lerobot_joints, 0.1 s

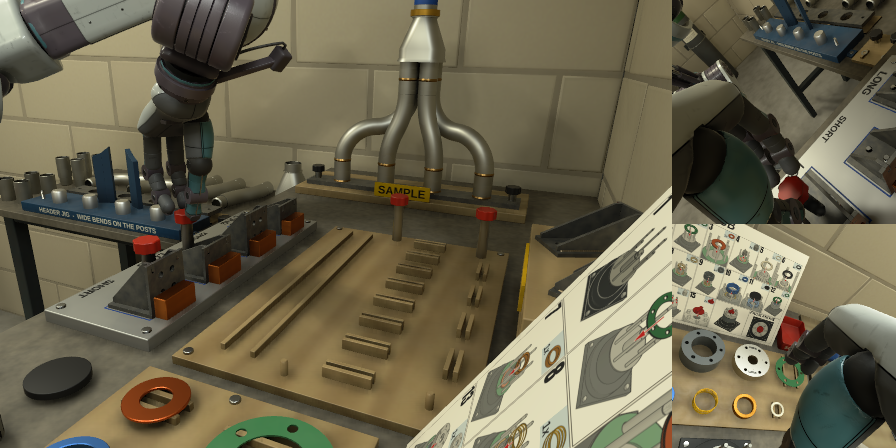R joints 137 34 -72 101 71 -97 63, 774 -61 322, 0 0 -100, 100 -1 0, 119, tips 21 -14 152, 30 130 154, 6 130 155. L joints -17 129 45 105 134 -101 -140, 584 334 104, 0 0 -100, 100 1 0, 22, tips 22 -35 153, 34 -78 154, 9 -77 154. Torso joints 324. Base. Camera 1164 32 295, -66 68 -33, 71 70 2
{"right_j1.pos": 136.6, "right_j2.pos": 34.3, "right_j3.pos": -72.2, "right_j4.pos": 100.5, "right_j5.pos": 70.7, "right_j6.pos": -97.1, "right_j7.pos": 62.6, "right_grip.pos": 100, "right_thumb_x.pos": 21.3, "right_thumb_y.pos": -13.6, "right_thumb_z.pos": 151.9, "right_index_x.pos": 29.9, "right_index_y.pos": 129.6, "right_index_z.pos": 153.6, "right_middle_x.pos": 5.7, "right_middle_y.pos": 130.3, "right_middle_z.pos": 154.5, "left_j1.pos": -17.3, "left_j2.pos": 129.1, "left_j3.pos": 44.8, "left_j4.pos": 104.6, "left_j5.pos": 134.0, "left_j6.pos": -100.7, "left_j7.pos": -139.8, "left_grip.pos": 19, "left_thumb_x.pos": 22.1, "left_thumb_y.pos": -35.2, "left_thumb_z.pos": 152.8, "left_index_x.pos": 34.4, "left_index_y.pos": -78.5, "left_index_z.pos": 154.3, "left_middle_x.pos": 8.7, "left_middle_y.pos": -77.3, "left_middle_z.pos": 153.7, "t1.pos": 323.8, "forward.pos": 0.0, "left.pos": 0.0, "turn_left.pos": 0.0}

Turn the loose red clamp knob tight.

{"right_j1.pos": 136.6, "right_j2.pos": 34.3, "right_j3.pos": -72.2, "right_j4.pos": 100.6, "right_j5.pos": 70.7, "right_j6.pos": -97.1, "right_j7.pos": 62.6, "right_grip.pos": 100, "right_thumb_x.pos": 21.2, "right_thumb_y.pos": -13.5, "right_thumb_z.pos": 151.9, "right_index_x.pos": 30.0, "right_index_y.pos": 129.5, "right_index_z.pos": 153.6, "right_middle_x.pos": 5.7, "right_middle_y.pos": 130.2, "right_middle_z.pos": 154.5, "left_j1.pos": -15.2, "left_j2.pos": 124.5, "left_j3.pos": 42.2, "left_j4.pos": 103.5, "left_j5.pos": 141.4, "left_j6.pos": -92.0, "left_j7.pos": -120.8, "left_grip.pos": 25, "left_thumb_x.pos": 22.1, "left_thumb_y.pos": -30.6, "left_thumb_z.pos": 152.8, "left_index_x.pos": 34.4, "left_index_y.pos": -82.9, "left_index_z.pos": 154.3, "left_middle_x.pos": 8.7, "left_middle_y.pos": -83.0, "left_middle_z.pos": 153.8, "t1.pos": 323.7, "forward.pos": 0.1, "left.pos": 0.1, "turn_left.pos": 0.0}
